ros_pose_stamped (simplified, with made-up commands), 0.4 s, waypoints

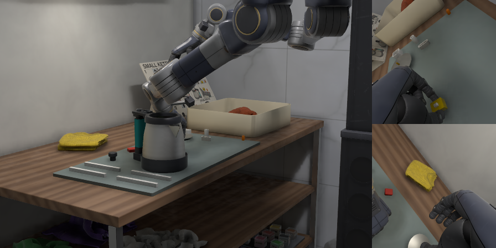R 590 -236 252, 0 0 -100, 92 38 0, 41, tips 15 19 124, 21 75 126, 4 75 126, -12 75 122, -28 77 109. L 550 -141 27, 0 0 -100, -14 99 0, 5, tips 15 -33 124, 16 -62 125, 6 -44 73, -10 -40 64, -22 -39 58. Base. Camera -445 1311 456, 54 -82 -20, -83 -55 -1
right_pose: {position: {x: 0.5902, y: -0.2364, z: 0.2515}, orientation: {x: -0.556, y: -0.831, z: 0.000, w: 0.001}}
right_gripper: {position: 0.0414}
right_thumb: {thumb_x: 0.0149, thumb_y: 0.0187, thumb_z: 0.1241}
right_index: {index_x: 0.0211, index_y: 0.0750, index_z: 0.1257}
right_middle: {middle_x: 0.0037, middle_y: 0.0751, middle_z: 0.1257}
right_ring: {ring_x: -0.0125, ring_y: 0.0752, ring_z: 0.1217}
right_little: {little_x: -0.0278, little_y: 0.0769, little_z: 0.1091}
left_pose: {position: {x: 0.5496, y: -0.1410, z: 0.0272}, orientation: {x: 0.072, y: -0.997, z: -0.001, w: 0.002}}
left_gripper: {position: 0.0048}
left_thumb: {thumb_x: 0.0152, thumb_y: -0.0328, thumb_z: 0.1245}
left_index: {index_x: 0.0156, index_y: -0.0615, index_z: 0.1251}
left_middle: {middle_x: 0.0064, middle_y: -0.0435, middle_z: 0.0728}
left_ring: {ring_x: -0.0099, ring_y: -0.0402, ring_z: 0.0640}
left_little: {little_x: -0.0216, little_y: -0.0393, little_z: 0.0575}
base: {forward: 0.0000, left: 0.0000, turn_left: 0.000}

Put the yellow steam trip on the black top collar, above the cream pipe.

right_pose: {position: {x: 0.5903, y: -0.2364, z: 0.2515}, orientation: {x: -0.556, y: -0.831, z: 0.000, w: 0.001}}
right_gripper: {position: 0.0419}
right_thumb: {thumb_x: 0.0150, thumb_y: 0.0188, thumb_z: 0.1241}
right_index: {index_x: 0.0210, index_y: 0.0751, index_z: 0.1257}
right_middle: {middle_x: 0.0037, middle_y: 0.0752, middle_z: 0.1256}
right_ring: {ring_x: -0.0124, ring_y: 0.0753, ring_z: 0.1217}
right_little: {little_x: -0.0277, little_y: 0.0771, little_z: 0.1091}
left_pose: {position: {x: 0.5498, y: -0.1412, z: 0.0706}, orientation: {x: 0.072, y: -0.997, z: -0.001, w: 0.002}}
left_gripper: {position: 0.0000}
left_thumb: {thumb_x: 0.0172, thumb_y: -0.0488, thumb_z: 0.1194}
left_index: {index_x: 0.0173, index_y: -0.0464, index_z: 0.1202}
left_middle: {middle_x: 0.0064, middle_y: -0.0435, middle_z: 0.0690}
left_ring: {ring_x: -0.0098, ring_y: -0.0402, ring_z: 0.0597}
left_little: {little_x: -0.0202, little_y: -0.0398, little_z: 0.0548}
base: {forward: 0.0000, left: 0.0001, turn_left: 0.000}
